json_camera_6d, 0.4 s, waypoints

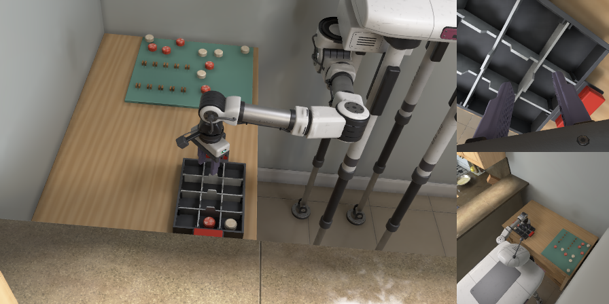R -58 38 1386, -8 68 73, -67 -58 46, 43. Base. Camera 1140, 8 -67 -74
{"arm": {"position": [-0.058, 0.038, 1.386], "rotation": [-0.735, 0.456, -0.502, -0.674, -0.577, 0.462], "gripper": 0.043}, "base": [0.000, 0.000, 0.000]}

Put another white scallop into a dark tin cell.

{"arm": {"position": [-0.070, -0.075, 1.493], "rotation": [-0.736, 0.460, -0.497, -0.673, -0.580, 0.459], "gripper": 0.043}, "base": [0.000, 0.000, 0.000]}
